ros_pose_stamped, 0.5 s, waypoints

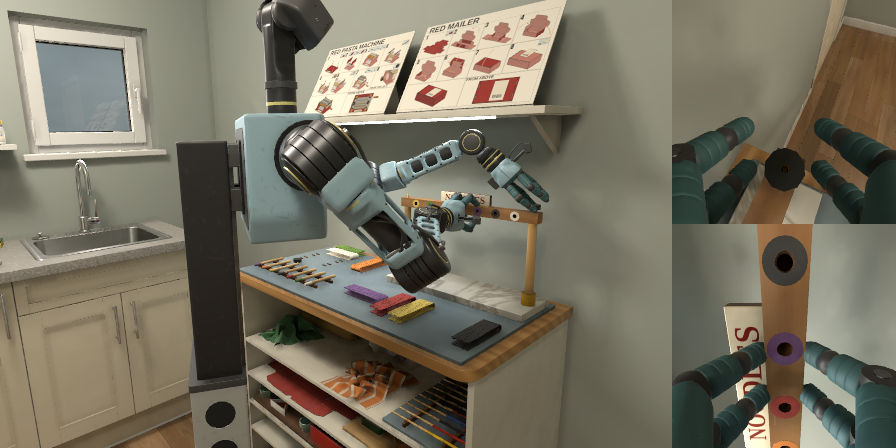R 600 185 1147, 86 50 1, 1 0 -100, 21, tips 19 -17 130, 19 19 131, -19 19 131, -19 -18 131. L 696 31 1190, 58 -47 -66, -64 -77 -2, 43, tips 19 30 131, 19 -29 131, -19 -29 131, -19 30 131. Base. Camera -85 -911 1368, 25 95 -20, 96 -26 -2
right_pose: {position: {x: 0.5996, y: 0.1851, z: 1.1466}, orientation: {x: -0.610, y: 0.348, z: -0.356, w: 0.616}}
right_gripper: {position: 0.0207}
right_thumb: {thumb_x: 0.0186, thumb_y: -0.0175, thumb_z: 0.1304}
right_index: {index_x: 0.0186, index_y: 0.0194, index_z: 0.1308}
right_middle: {middle_x: -0.0186, middle_y: 0.0192, middle_z: 0.1307}
right_ring: {ring_x: -0.0186, ring_y: -0.0177, ring_z: 0.1309}
left_pose: {position: {x: 0.6959, y: 0.0305, z: 1.1896}, orientation: {x: 0.857, y: -0.313, z: 0.387, w: 0.132}}
left_gripper: {position: 0.0428}
left_thumb: {thumb_x: 0.0186, thumb_y: 0.0295, thumb_z: 0.1312}
left_index: {index_x: 0.0186, index_y: -0.0295, index_z: 0.1312}
left_middle: {middle_x: -0.0186, middle_y: -0.0292, middle_z: 0.1313}
left_ring: {ring_x: -0.0186, ring_y: 0.0296, ring_z: 0.1311}
base: {forward: 0.0000, left: 0.0000, turn_left: 0.000}

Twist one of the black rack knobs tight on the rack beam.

right_pose: {position: {x: 0.6010, y: 0.1826, z: 1.1426}, orientation: {x: -0.612, y: 0.350, z: -0.355, w: 0.614}}
right_gripper: {position: 0.0069}
right_thumb: {thumb_x: 0.0186, thumb_y: 0.0136, thumb_z: 0.1134}
right_index: {index_x: 0.0186, index_y: -0.0257, index_z: 0.0988}
right_middle: {middle_x: -0.0186, middle_y: -0.0261, middle_z: 0.0975}
right_ring: {ring_x: -0.0186, ring_y: 0.0273, ring_z: 0.0950}
left_pose: {position: {x: 0.6989, y: 0.0338, z: 1.1916}, orientation: {x: 0.900, y: 0.108, z: 0.417, w: -0.059}}
left_gripper: {position: 0.0433}
left_thumb: {thumb_x: 0.0186, thumb_y: 0.0303, thumb_z: 0.1314}
left_index: {index_x: 0.0186, index_y: -0.0285, index_z: 0.1312}
left_middle: {middle_x: -0.0186, middle_y: -0.0291, middle_z: 0.1314}
left_ring: {ring_x: -0.0186, ring_y: 0.0286, ring_z: 0.1311}
base: {forward: -0.0003, left: 0.0001, turn_left: 0.000}
